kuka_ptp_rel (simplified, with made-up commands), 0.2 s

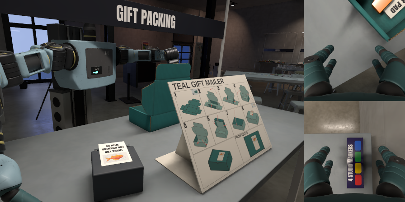R joints 71 70 -65 45 82 -60 88, 548 -693 85, 46 -21 -86, -42 -91 0, 105, tips 19 -61 131, 19 60 131, -19 61 131, -19 -61 131. L joints 90 72 -86 124 79 -83 71, 457 264 120, 29 0 -96, -91 -32 -27, 88, tips 19 52 131, 19 -52 131, -19 -52 131, -19 52 131. Torso joints 600. Base. Camera 787 -763 349, -42 87 -26, 89 45 3

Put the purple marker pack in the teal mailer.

R: GRIP(111.7)
R: SET_thumb({thumb_x 0.0, thumb_y -2.8, thumb_z 0.0})
R: SET_index({index_x 0.0, index_y 2.2, index_z 0.0})
R: SET_middle({middle_x 0.0, middle_y 3.4, middle_z 0.0})
R: SET_ring({ring_x 0.0, ring_y -2.6, ring_z 0.0})
L: GRIP(88.8)
